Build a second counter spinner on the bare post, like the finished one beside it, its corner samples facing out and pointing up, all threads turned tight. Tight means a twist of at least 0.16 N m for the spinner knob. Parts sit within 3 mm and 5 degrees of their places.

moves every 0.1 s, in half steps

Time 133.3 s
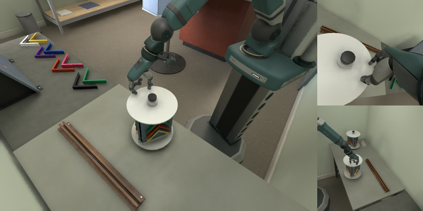C549 R486618373513599505408514463028t515517625i516576625m507544574e571510412

R502510505
R505508509501500498500i499501501
R509508510
R509508510501502498500
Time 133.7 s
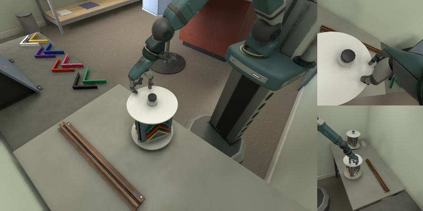C549 R487618374512599505408513463028t515517625i515577626m507544574e572510412

R507506509
R504502506
R503494503
R501486503
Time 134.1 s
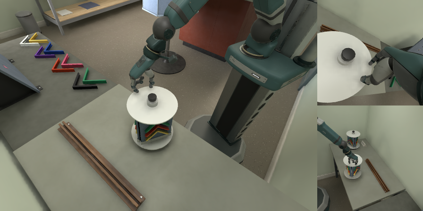C549 R488617375513599505408514464028t515517625i515577626m507544574e572509413

R499470502i500499500
R500458500
R502462501
R500470500
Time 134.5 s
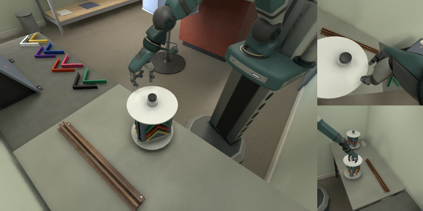C549 R488609375513599505408514464028t515517625i515576626m507544574e576507414

R498484499
hold
hold
R518494499498498504500t500498500i500503500
